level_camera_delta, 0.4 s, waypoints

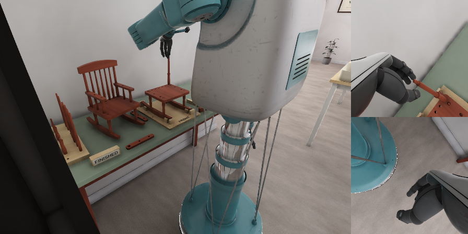R 452 718 900, 50 75 -44, -56 67 50, 24, tips 15 19 124, 16 74 126, 6 43 74. L -52 219 1125, -2 100 4, 48 4 -88, 23, tips 15 -28 125, 24 -66 125, 6 -66 125. Base. Camera 1260, 0 49 87, 100 0 0

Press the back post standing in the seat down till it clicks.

R499500500500500500501t500499500i500501500m500500500 L500464518495500498500t500500500i500500500m500499500 B500500500
